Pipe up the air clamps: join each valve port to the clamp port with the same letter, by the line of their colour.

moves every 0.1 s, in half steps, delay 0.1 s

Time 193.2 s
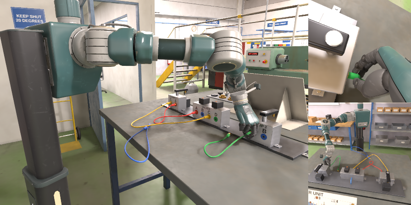C515 R599589448504596529528527408005t514540623i526559625m508560625r490543556l478542551e547500397

R516494517
R515494519
R519494520
R521496521i494480492m501480490
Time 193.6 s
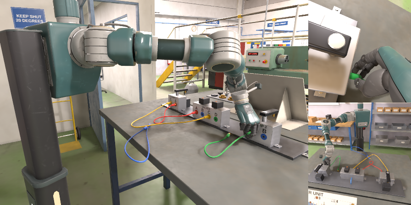C515 R600588448504596529527527408004t512541622i526559625m504561626r490543556l478542551e547501398

R519496520503498497500
R519496522
hold
hold
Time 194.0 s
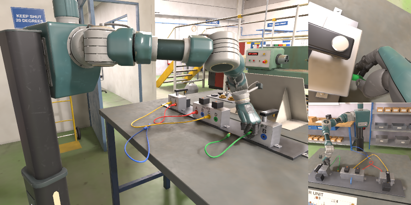C515 R601588449504596528527526407004t508541622i524558625m506562626r490543556l478542551e547501400

R510496522502502499500
R510498524502506501500
R512498524501508502500
R512498524501508502500
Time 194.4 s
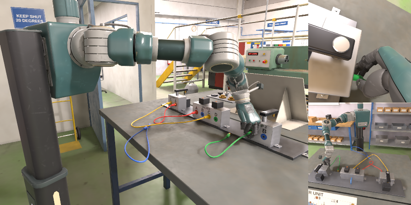C515 R601588449504596527523526406004t507542622i524558625m506563626r490543556l478542551e547501401

R509498526501508502500
R509498527501508502500
hold
R507498525504500499500
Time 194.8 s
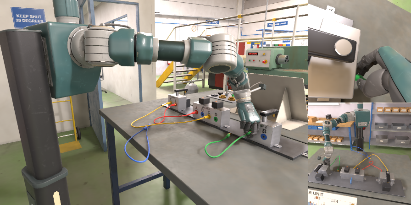C515 R601588449502597525515524404003t506543621i524558625m507564627r490543556l478542551e547502405

hold
hold
R512498524t514536479i495478490m498473486
R515500527t515540475i495475488m498471484
R517500530t515540473i494475487m498470483
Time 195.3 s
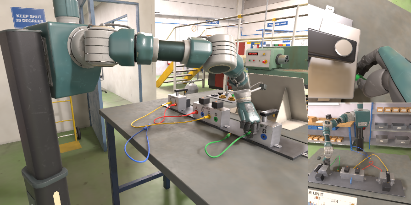C515 R601588449502597525515525404003t506543621i525558625m507564627r490543556l478542551e547503405

R518500530m498469483
R518502530i495474487
R518500530
R515502529t518534477m498468482
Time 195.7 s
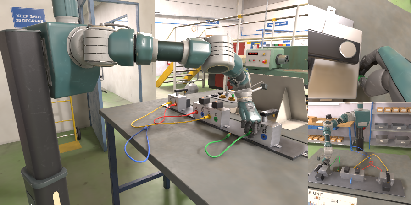C515 R602587450502597525514525404000t503549618i523558625m506566628r490543556l478542551e547503408

hold
hold
R503502518t520527484i495480490m498472485
R501502511t519524487i495482491m498474487
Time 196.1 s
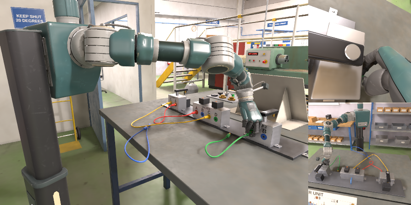C515 R604587450502597525514525404000t500551617i524556625m507565627r490543556l478542551e547503408

R500500506t518521490i496483493m498476489
R499500504t514516494i497488495m499482492
R499500504t504506498i499496499m499494498
Rt500501499i500501500m499502500
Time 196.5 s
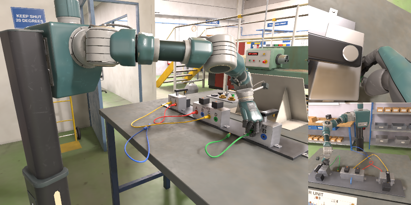C515 R603587450502596526516526405000t500549618i523555625m508563627r490543556l478542551e547502406

Rt500500499i501502500m499503500
Rt501498500i500502500m499502500
Rt501497501i500502500m500502500
Rt503490503i500505500m500504500r500499502l500499501
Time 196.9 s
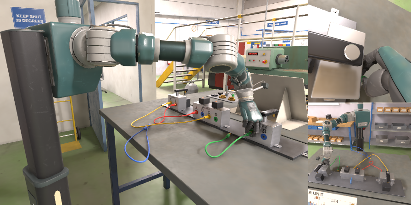C515 R604587451502596527516526405000t499548617i524559625m507567627r490543556l478542551e547502405

Rt510479506i500512500m500508499
Rt513475506i500513500m499505499r500499505l501498505
Rt512486504i500510500m499500499r500499504l501499504
Ri500501500m500496499r500497504l501499506
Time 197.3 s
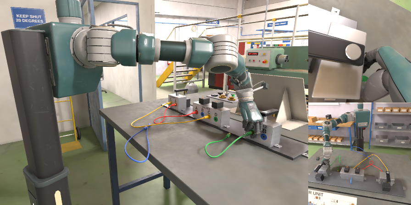C515 R604588451502596527516526405030t509527623i524571625m506573626r490541559l478540554e547502405

R498496501t507498501i500497500m500496499r500499505
R498496501499502498500i500496500l500499503
R494498500498502491500t507498501r500501503
R488500499499502483500m500499500l500500501
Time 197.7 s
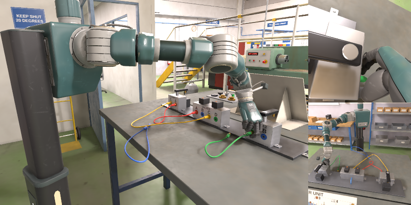C515 R603587450504596527516526405028t513526624i524569625m506569625r490540565l479539559e547502404

R483500495498502477500
R479502494498502470500t504498500
R479504494499502468500t502499500
R479504494499502468500t498501499
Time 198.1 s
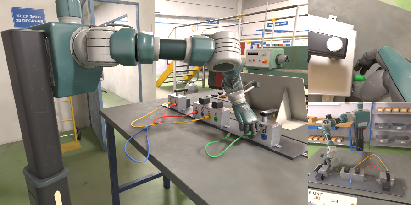C515 R601588449521594525520521404030t519524625i524568625m506568625r490540566l479539559e547500400

R481502495499502466500t496501500
R485502496499502466500t496501500
R487502496499502466500
R488504497502502465500e500506508
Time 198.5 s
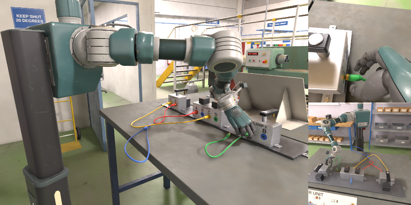C515 R599589448546586524524514404029t515525625i524568625m506568625r490540566l479539559e547501398

R488504499502500465500e499508510
R488504497502500465500e499512512
R488504497502500465500
R488504497504498466500
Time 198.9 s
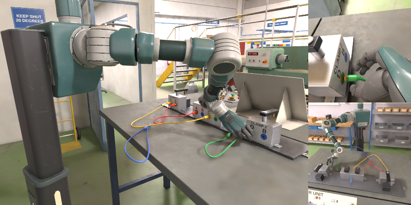C515 R598589448566571525527509404028t515525625i524568625m506568625r490540566l479539559e547503400

R488506497504498466500
R488506497504498466500
R490506497504498466500
R491504495504498466500
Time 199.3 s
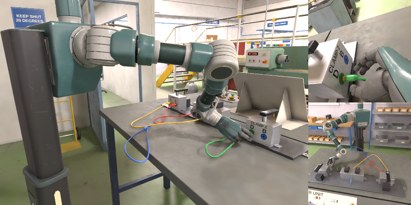C515 R597590447580552528531504405028t515525625i524568625m506568625r490540566l479539559e546508403

R493504496502498470500
R493504496503498476500
R494502498
hold
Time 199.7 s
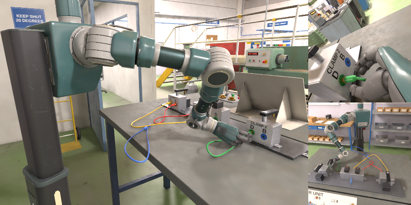C515 R597590447587538530533500406028t515525625i524568625m506568625r490540566l479539559e546512406

R496500499501500498500
Rl500499501
hold
Rt500504500i500498500m500497500
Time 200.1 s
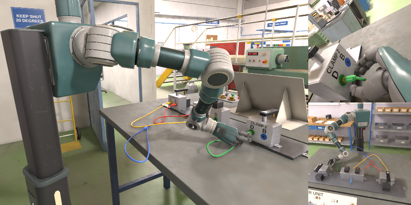C515 R597590447588537531533500406028t515525625i524568625m506568625r491540566l479539560e545513407

R498496499t500505500i500496500m500495500
R498494499t500506500i500496500m500495500l500501500
R498494499t500505500i500496500m500495500
Rt500505500i500496500m500495500
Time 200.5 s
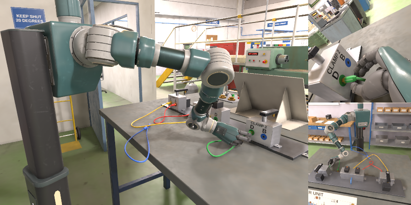C515 R597589447588537530533500406017t515531625i524564625m506563625r491540566l479539560e545512406

Rt500505500i500495500m500495500
R498498499t500505500i500495500m500495500
Rt500505500i500495500m500495500
Rt500505500i500495500m500495500
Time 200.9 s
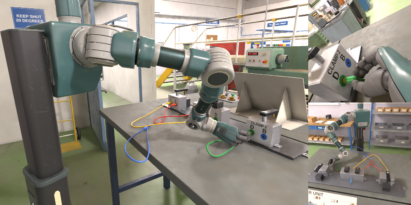C515 R597589447588537530533500406007t515536625i524559625m506557625r491540566l479539560e545512406

Rt500500499i500495500m500495500
Ri500495500m500494500
Ri500494500m500499499
Ri500494499
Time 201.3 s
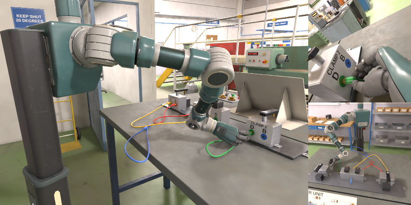C515 R597589447588537530533500405003t515535624i524552626m506553626r491540566l479539560e545512406

Rt501507498i499497498m500495497
Rt501509498i498497498m500493498r500500498l500500498
hold
Rr499500498l500500498
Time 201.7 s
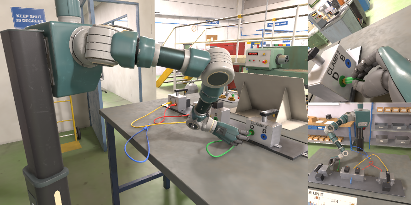C515 R597589447588537530533500406001t515536624i524551625m507553626r491540564l479539558e545512406

hold
Rr500500499
hold
R501498502
R505498505
R508498509
R510496509
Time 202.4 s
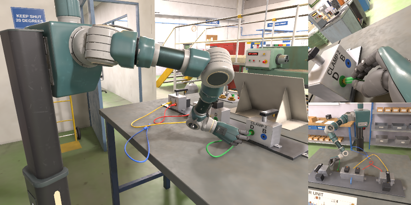C515 R597589447588538530533500405001t515536624i524551625m507553626r490540563l479539557e545512407

R514496510
R517496513
R518496516
R522496517
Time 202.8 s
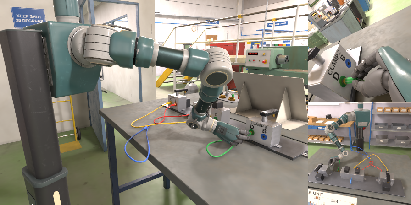C515 R597589447588538530532499405001t514536624i524551625m507553626r490540563l479539557e545512407

R524494517
R528494520
hold
R526496520
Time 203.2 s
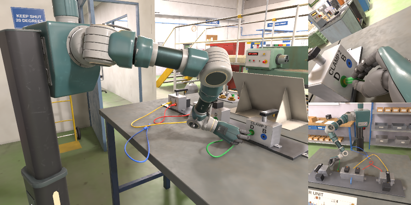C515 R598588448588538530532500405001t514536624i524551625m507553626r490540563l479539557e545512407

Rt502509497i499497499
Rt502510497i499496499m499493497
Rt502511497
R513500512t503513496i499496498m499492497r500501499l500500499
R505502505t503512497
R496502499
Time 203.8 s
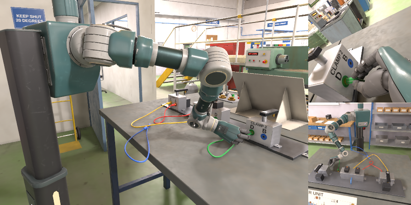C515 R598588448588538530533500405000t513536624i524550625m506553625r490540563l479539557e545512407

R491504495t502510497i499497499m500493497
R489502495t502508498i499498500m500494498
hold
hold
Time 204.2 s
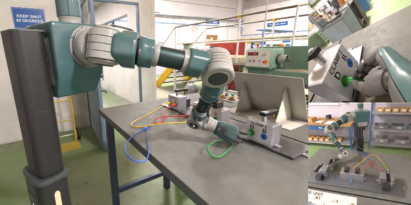C515 R598589448588537531533500406001t514536624i524551625m507553626r490541562l479539556e546512406

Ri499496499r500500501l500500501
Rm499493497
Rt501509498
hold
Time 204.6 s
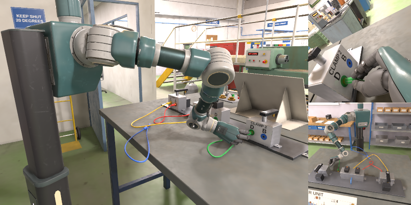C515 R597589447588537531533500406001t515536625i524550625m506553627r491541563l479539557e546512406

R496498499
hold
Rt501510497i499496499m500493497
hold
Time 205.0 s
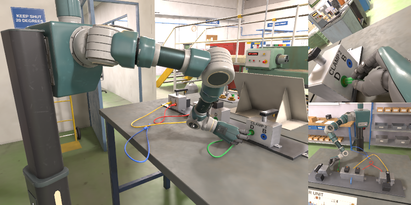C515 R597588447588537531533500406000t514536625i523549625m506552627r491541563l479539557e546512406

R498498499
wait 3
Rt501511497m499493497
R494500498t501507498i500501500m499496498
R493502496t501499499i502511502m500506498r499499502l500500502
R493504496t501493499i501511500m500513498r499500502
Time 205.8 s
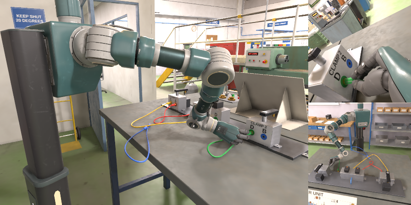C515 R597588447588537530533500406000t514536625i523549625m506552627r491541563l479539557e546512406

R493502496t500491500i500516500m500514499r500500502l500500502
Rt500492500l500500502
Rt500496500i499507500m500504500
Rt500499500
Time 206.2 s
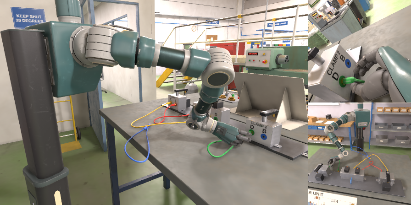C515 R597589447588537530533500406025t515527625i524566626m506567626r490541566l479539560e546512406

hold
R494498498
R490498497500500500500
R482482491495500509500
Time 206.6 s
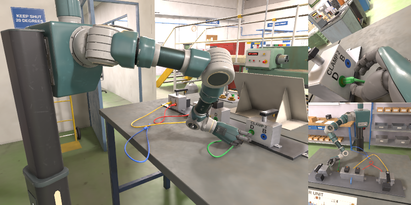C515 R596589447588537530533500406026t515527625i523567626m506567625r490541566l479539560e546512406

R471460485492500521500
R468446482490498528500
R472446488488498534500
R475456501486494535500
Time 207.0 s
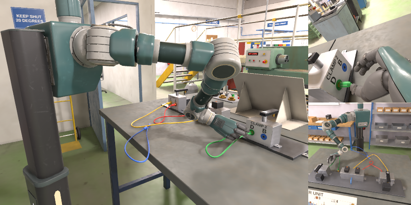C515 R591582444580552528533500406026t515527625i523567626m506567625r490541566l479539560e547506399

R474470520486488534500
R472488534488480528500l500500499
R473502542487472523500
R478508540488466521500
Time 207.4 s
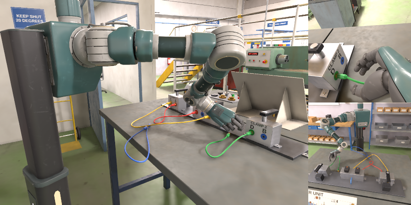C515 R585579449561573530545500411026t515527625i523567626m506567625r490541566l479539559e547498394

R482508532488466520500
R487506523487466517500
R490504520487466517500e498496485
R493502519485468517500e498500479
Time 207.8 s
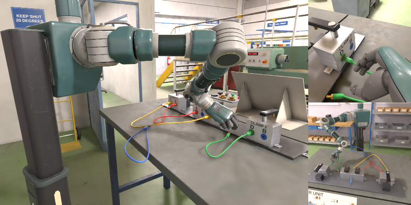C515 R582581455544583535563499422026t515527625i523567626m506567625r490541566l479539559e547496393

R493502519485468515500e499498487
R491502516486470513500
R492500512487476509500
R496500507492486506500
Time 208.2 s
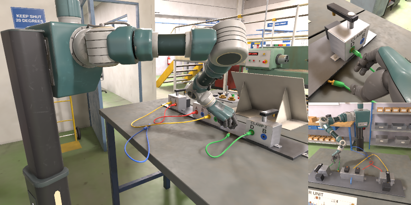C515 R580582459526591533579500439026t515527625i523567626m506567625r490541566l479539559e547495390

R497500503
hold
hold
R504508509493498504500
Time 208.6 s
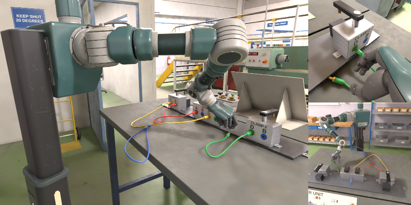C515 R580582459524592533581500441026t515527625i523567626m506567625r490541566l479539559e547494390

R511520520483498510500
R517526528477496514500
R517528528477496514500
R518528526477496514500
